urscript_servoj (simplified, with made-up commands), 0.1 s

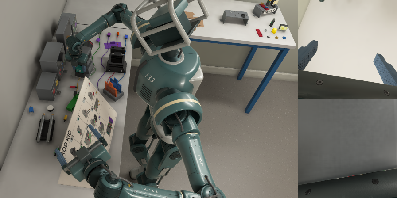R joints 47 73 -64 106 -110 85 148, 380 -413 66, -6 -13 -99, -89 45 0, 46. L joints 62 93 -44 108 -21 60 -44, 410 289 457, 36 -90 -25, 87 42 -28, 110. Torso joints 492. Base. Camera 366 757 1226, -22 -60 -77, -97 22 10
right: servoj([0.8151, 1.2815, -1.1230, 1.8435, -1.9208, 1.4750, 2.5899])
right: rq_move(149)
left: servoj([1.0816, 1.6228, -0.7730, 1.8840, -0.3644, 1.0419, -0.7753])
left: rq_move(0)
set_torso([0.492])
set_base([0.000, 0.000, 0.0000])

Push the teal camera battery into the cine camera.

right: servoj([0.8160, 1.2835, -1.1212, 1.8469, -1.9201, 1.4771, 2.5913])
right: rq_move(129)
